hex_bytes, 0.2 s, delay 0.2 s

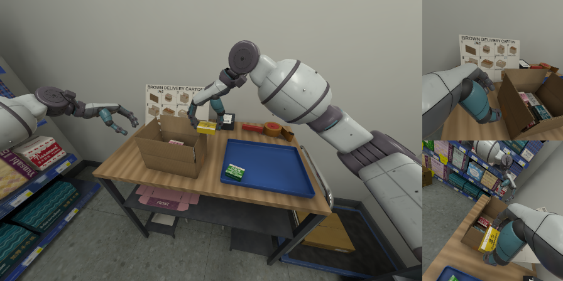R -16 285 464, 2 100 -1, -97 2 22, 65, tips 21 14 153, 30 100 155, 5 100 154. L -384 355 558, 63 77 -13, -20 0 -98, 55, tips 22 -21 153, 29 -96 154, 5 -96 154. Base. Camera 535, 0 61 79, 100 0 0

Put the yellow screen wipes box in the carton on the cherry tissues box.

83FA617FF80F7F280094A8008008008008008008008008008008008008008008008AC800800800800800800800800800800800800
